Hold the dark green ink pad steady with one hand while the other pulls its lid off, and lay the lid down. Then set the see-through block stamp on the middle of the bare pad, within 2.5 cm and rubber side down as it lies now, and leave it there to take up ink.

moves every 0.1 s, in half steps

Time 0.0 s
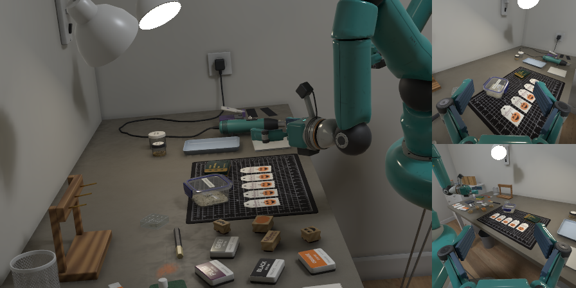C517 R589596750425507434434505575096e669533768 L522607633435507576576501565096e568532599

R500498500 L500498500
R492502501502500498500 L497500506498502500500
R478510500504500496497 L492504519494504499500
R452524502509500491500 L482510542486506495500
R426540504515500487497 L470520569475510492497
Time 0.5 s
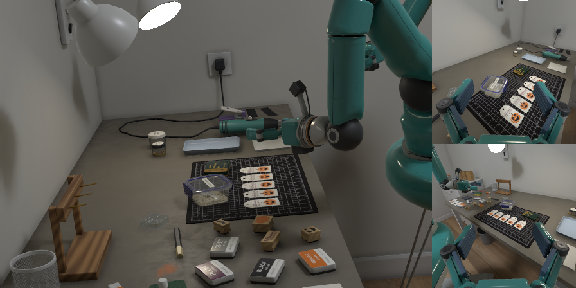C517 R582600751426514434434504575092e665534768 L519609640438514577578504562096e567531601

R408552506519500482500 L461526588469516491500
R396558505520502480500 L456528594467518489497
R392560503522502480500 L454530598467518489500
R390560506522502478495 L453532604465520489500
R390560507522502478500 L453532604465522489500
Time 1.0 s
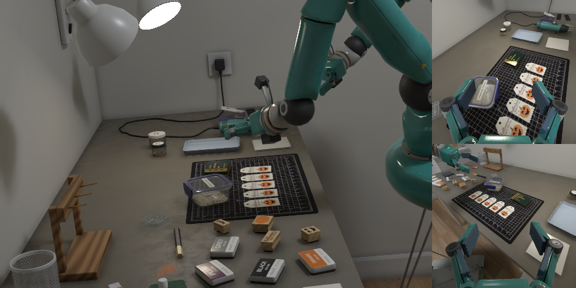C517 R554616752431539439435503576085e645542768 L507618667455543578589513544092e563527614

R390560507522502480497 L452528600467522489497
R392560505522500480500 L454528598469522489500
R394560503522500478500 L456528598469524489500
R410556500520502480500 L456528596471524488500
R429550494519502484500 L456526592473522490500
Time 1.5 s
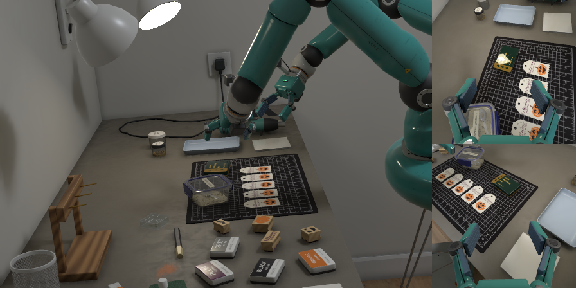C517 R527632754441562448435501576082e622559762 L496626693477568570597512520089e552531629

R449542490515502487500 L459526588473524490500
R467532489511502489500 L463532583473526488497
R483522491507502493500 L470540573475524488500
R494510495 L483548556477524488500
R500500498502500500500 L493548537479522490500
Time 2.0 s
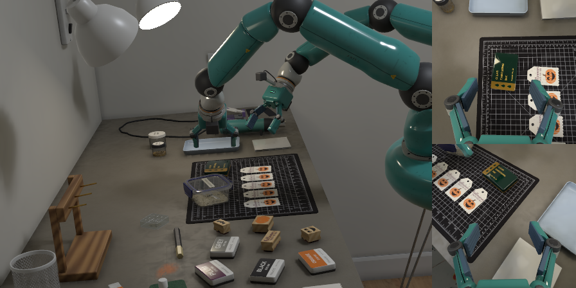C517 R521639752445569453435500576082e614567757 L488637713500584555600503494086e539545647

L498538518485514491500
L501522508492508495500
R502496498 L502506502
hold
hold
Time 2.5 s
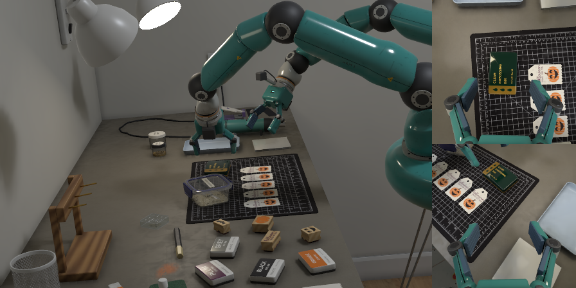C517 R521639752445569453435500576082e613567757 L488642715506587550599500488086e536552653

L500498498
hold
hold
R502496500 L502494498
R502494500
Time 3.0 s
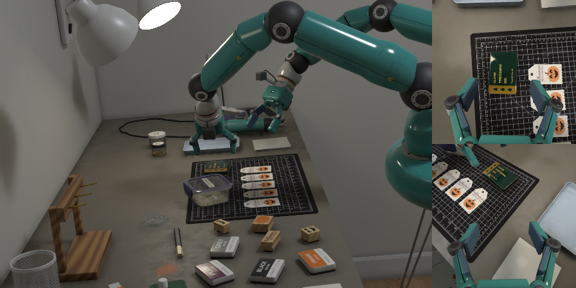C517 R521639752445569453435500576082e614567757 L488642715506586550599500489086e536552653

hold
R502496498
hold
hold
L502504502
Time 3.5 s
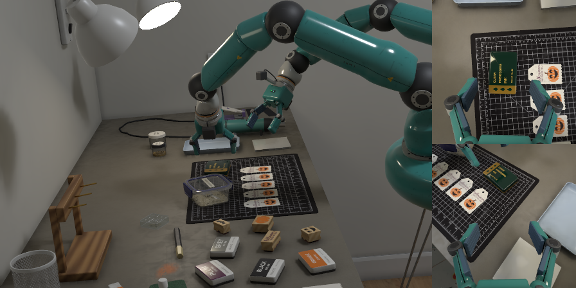C517 R521639752445569453435500576082e614566757 L488642715506586550599500489086e536552653

L502514504
L505528508
L505538510
L505536510
L501524506500498502484
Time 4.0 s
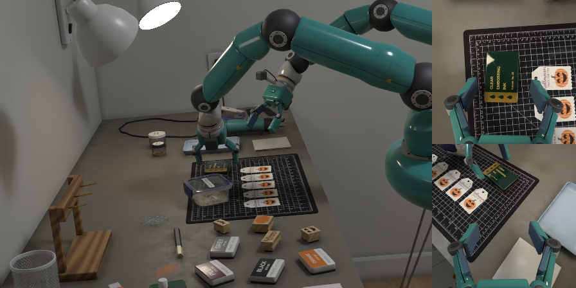C517 R521639752445569453435500576082e614566757 L489650717506586550599500489086e534556655

L500518504
L502514504
L502512504
L500512504
L500510502
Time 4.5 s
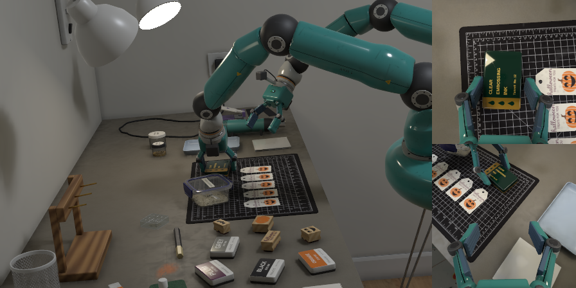C517 R521639752445569453435500576082e614566757 L489654718505587550599500489070e533559656

L502510500
L502506498
hold
L502504498
L502504498498502500500
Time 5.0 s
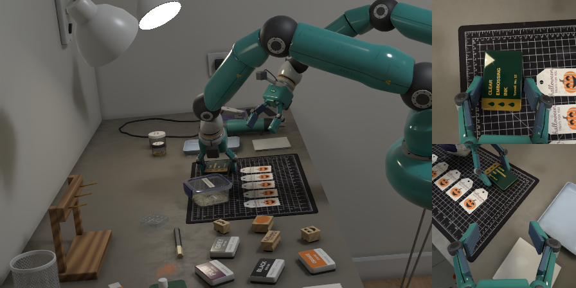C517 R521639752445569453435500576082e614566757 L489656718505586550599500490070e533560656

hold
hold
L502500498500500500489
L502496498
hold
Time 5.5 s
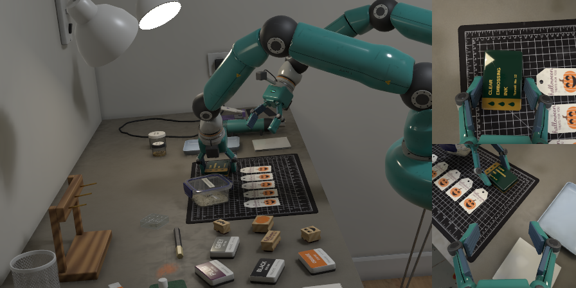C517 R521639752445569453435500576082e614566757 L489655718505587550599500490070e533560656

L502496500
L502494500
L502490502500502502500
L505482506500508502500
L509478511498516502500
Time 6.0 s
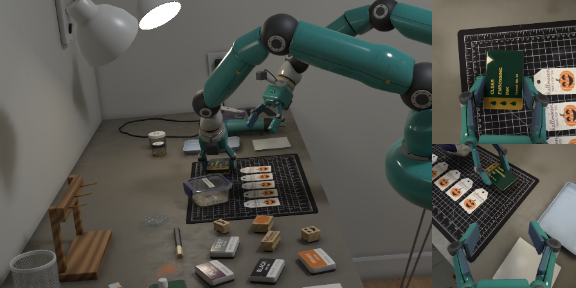C517 R521639752445569453435500576082e614566757 L490653719507587549599500485063e533559657

L514482521496530500500
L521488532496544500500
R498500498 L526494540498554500500
R494504495 L528496542498558500500
R489510487 L528498540500556498500
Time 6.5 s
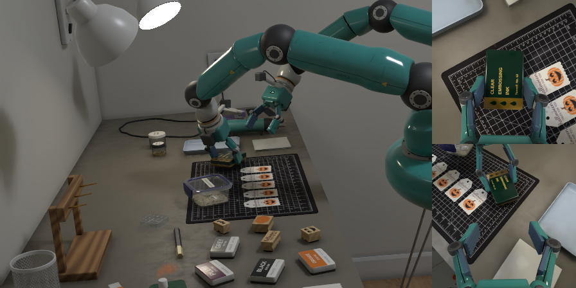C517 R520639751445569453435500576082e613567757 L495651727524588540586500448063e533566666

R482516481 L525500534502550498500
R478520478 L520504526504538498500
R478520478 L514508521504528498500
R480518480 L507514511
R480516482 L504516504502504500500
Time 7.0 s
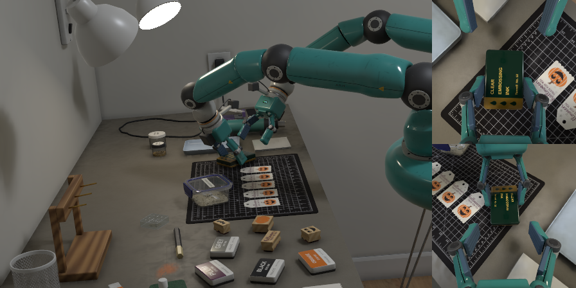C517 R514645746445569453435500576082e609574753 L500654734538587532565500424063e533579676

R487510485 L502510498
R493506491 L500504498500500500500
R496502496 L500504498
hold
R500496498
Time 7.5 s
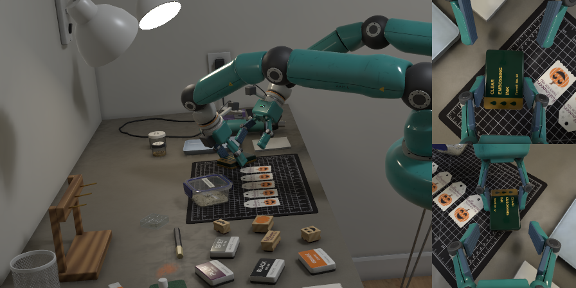C517 R512647744445569453435500576082e607577751 L500655734538587532565500424063e533581676

hold
hold
R494504495
R487512489
R483522485
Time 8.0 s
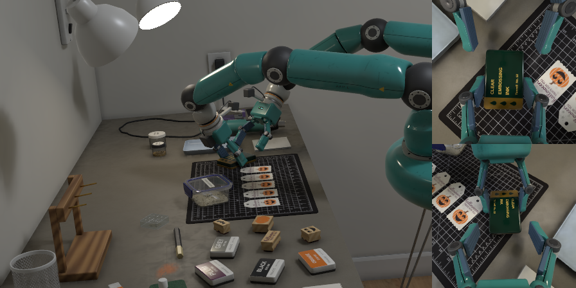C517 R511648743445569453435500576082e606579750 L500655734538587532565500424063e533581676

R481524484
R485520487
R491512493
R496504496
hold
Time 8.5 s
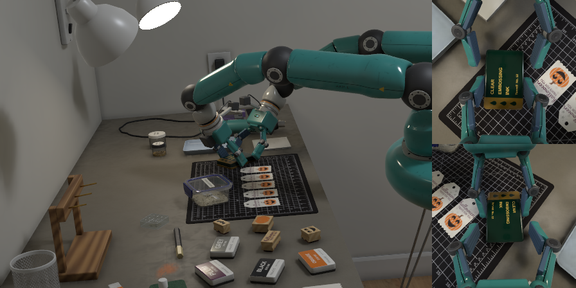C517 R508653741445569453435500576082e603586748 L500655734538587532565500424063e533581676

hold
R500498500502500500468
hold
R500496500500500500500
hold
